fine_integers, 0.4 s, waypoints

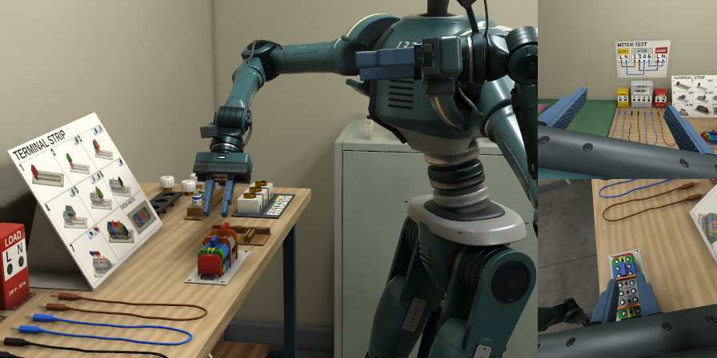R 451 -103 114, 33 59 -73, 87 -49 0, 26. L 371 465 457, 91 -41 -7, -41 -87 -26, 110. Base. Camera 841 1571 602, -28 -93 -24, -96 29 -2
45123,-10262,11445,-22633,-13308,-8875,2558,37102,46479,45697,20910,-7483,20663,11000,0,0,0

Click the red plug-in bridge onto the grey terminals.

40045,-25455,7464,-22703,-13205,-8881,2558,37103,46465,45719,20919,-7481,20660,11000,-9,-8,-3
